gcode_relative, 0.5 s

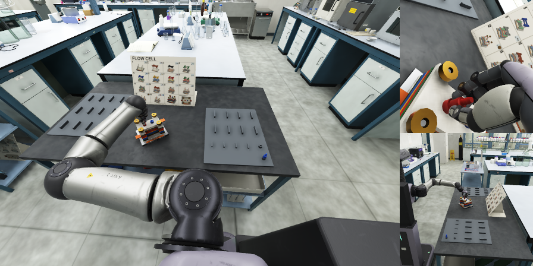R 378 -560 105, 0 -1 -100, 45 -89 1, 4, tips 12 30 104, 20 48 105, 3 46 104, -8 36 47. Base. Head -86 49. Camera 54 -75 596, 5 -66 -75, -100 -7 0

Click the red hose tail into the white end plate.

G91 G1 X-0.6 Y1.0 Z-5.3 A0.0 B0.0 C0.0 S0.0
